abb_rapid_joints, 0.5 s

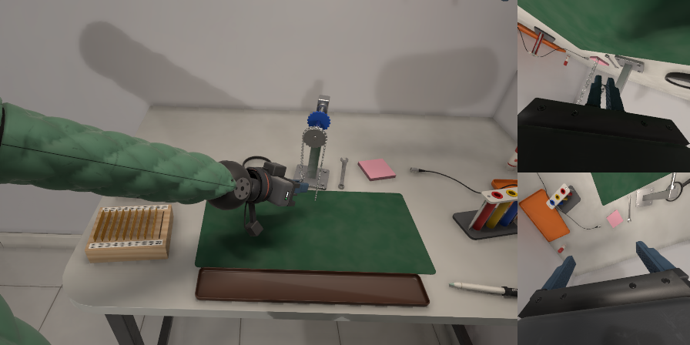R joints 130 5 -122 51 -43 97 -143, 915 27 460, 0 0 -100, 0 100 0, 110. L joints -34 121 14 127 125 8 -11, 715 296 94, 65 -61 -45, 59 78 -22, 10. Torso joints 502. Camera 132 298 599, 77 12 -63, 18 -98 3
T_ROB_R: MoveAbsJ [130.4,4.7,-122.4,50.7,-42.7,97.0,-142.9], vmax, fine, tool0;
T_ROB_R: g_MoveTo 110.0;
T_ROB_L: MoveAbsJ [-33.7,121.1,13.6,126.7,125.1,7.6,-11.1], vmax, fine, tool0;
T_ROB_L: g_MoveTo 9.8;
Set_torso [502.1];

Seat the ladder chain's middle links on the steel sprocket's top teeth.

T_ROB_R: MoveAbsJ [130.4,4.5,-122.4,50.5,-42.7,97.1,-142.9], vmax, fine, tool0;
T_ROB_L: MoveAbsJ [-30.8,132.7,4.9,127.9,129.9,19.8,-19.0], vmax, fine, tool0;
T_ROB_L: g_MoveTo 8.1;
Set_torso [501.2];
